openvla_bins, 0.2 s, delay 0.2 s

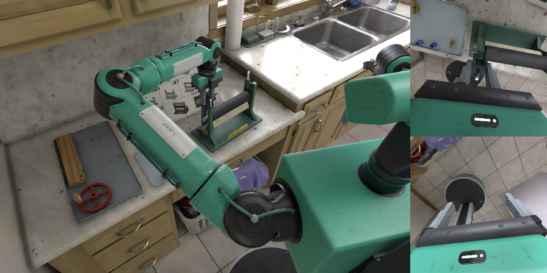R 519 -64 846, 0 68 73, 98 -15 13, 110. L 8 -143 986, 1 69 73, 77 -47 43, 29. Base. Camera 856, 0 -68 -73

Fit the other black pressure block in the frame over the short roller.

128 128 128 128 128 128 255 128 137 138 128 128 128 56 128 128 128
